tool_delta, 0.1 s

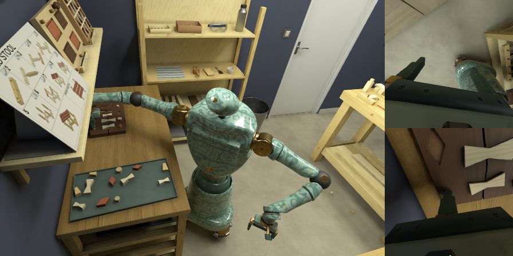R -561 949 1092, 0 100 -1, 95 1 30, 0. L 455 1168 549, 0 100 0, -90 0 43, 110. Base. Camera 1869, 5 64 76, 100 -8 0

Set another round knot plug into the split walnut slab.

R500500513500500500501 L500501500500500500500 B500500500
